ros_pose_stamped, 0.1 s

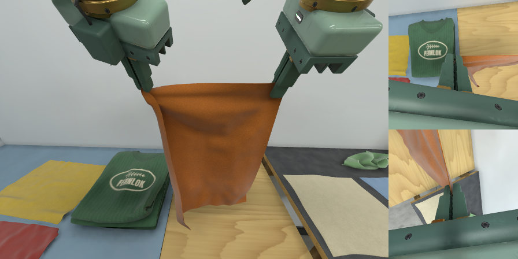R 455 -129 1259, 50 -1 -86, 87 0 50, 2. L 449 107 1268, 60 5 -80, -23 -94 -24, 2. Base. Head 3 29. Camera 193 4 1317, 88 5 -48, 5 -100 0
right_pose: {position: {x: 0.4554, y: -0.1291, z: 1.2586}, orientation: {x: 0.684, y: 0.682, z: 0.180, w: 0.188}}
right_gripper: {position: 0.0019}
left_pose: {position: {x: 0.4486, y: 0.1065, z: 1.2678}, orientation: {x: -0.937, y: 0.147, z: -0.309, w: 0.077}}
left_gripper: {position: 0.0023}
base: {forward: 0.0000, left: 0.0000, turn_left: 0.000}
head: {pan: 0.051, tilt: 0.500}

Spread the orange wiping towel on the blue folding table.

right_pose: {position: {x: 0.4551, y: -0.1291, z: 1.2591}, orientation: {x: 0.684, y: 0.682, z: 0.179, w: 0.188}}
right_gripper: {position: 0.0000}
left_pose: {position: {x: 0.4501, y: 0.1103, z: 1.2683}, orientation: {x: -0.925, y: 0.208, z: -0.297, w: 0.110}}
left_gripper: {position: 0.0000}
base: {forward: 0.0001, left: -0.0002, turn_left: 0.000}
